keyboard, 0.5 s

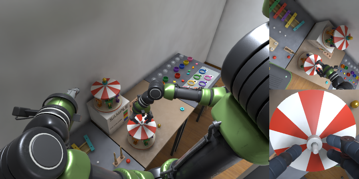R 38 764 542, 5 100 2, 98 -5 21, 35, tips 0 -26 145, 12 26 146, -12 25 146. L -176 373 276, -20 81 55, 16 -52 84, 126, tips 0 75 145, 12 -74 147, -12 -74 147. Base. Camera 934, 0 70 72, 100 0 0

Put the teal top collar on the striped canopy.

R> d63 f6 w59 e6 x1
